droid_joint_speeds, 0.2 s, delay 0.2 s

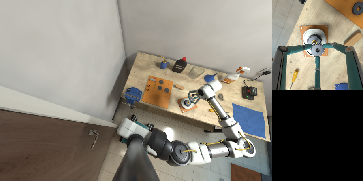R joints 72 62 -76 116 82 -92 41, 516 -312 145, 0 0 -100, 98 21 0, 38, tips 0 -25 199, 22 12 199, -22 13 199. Torso joints 496. Base. Camera 26 16 1096, 32 17 -93, 46 -89 -1

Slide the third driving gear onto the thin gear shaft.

[-0.01, 0.01, 0.01, -0.03, 0.00, 0.00, -0.03, 0.87, 0.000, 0.000, 0.000, 0.000, 0.000, 0.000, 0.000, 0.000, 0.000, 0.000, 0.000, 0.000, 0.00]
